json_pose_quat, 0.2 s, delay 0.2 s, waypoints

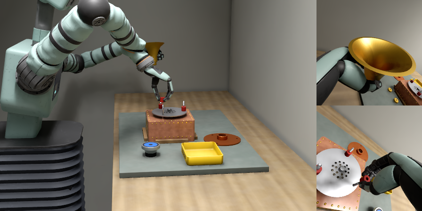R 491 -161 1005, 0 0 -100, 94 -35 0, 9, tips 13 29 104, 20 50 105, 6 50 105. L 498 303 1078, 0 -95 -31, -100 0 0, 28, tips 13 -19 104, 20 -58 106, 6 -59 105. Base. Camera 349 -1661 1363, 8 97 -25, 100 -9 -1
{"right": {"position": [0.491, -0.161, 1.005], "rotation": [0.002, 0.821, 0.572, 0.001], "gripper": 0.009, "thumb": [0.013, 0.029, 0.104], "index": [0.020, 0.050, 0.105], "middle": [0.006, 0.050, 0.105]}, "left": {"position": [0.498, 0.303, 1.078], "rotation": [0.415, 0.572, -0.572, 0.417], "gripper": 0.028, "thumb": [0.013, -0.019, 0.104], "index": [0.020, -0.058, 0.106], "middle": [0.006, -0.059, 0.105]}, "base": [0.000, 0.000, 0.000]}

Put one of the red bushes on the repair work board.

{"right": {"position": [0.487, -0.134, 1.015], "rotation": [0.002, 0.821, 0.571, 0.001], "gripper": 0.000, "thumb": [0.013, 0.034, 0.103], "index": [0.019, 0.047, 0.104], "middle": [0.005, 0.049, 0.104]}, "left": {"position": [0.499, 0.304, 1.078], "rotation": [0.414, 0.572, -0.572, 0.417], "gripper": 0.013, "thumb": [0.014, -0.032, 0.101], "index": [0.020, -0.051, 0.104], "middle": [0.006, -0.054, 0.104]}}
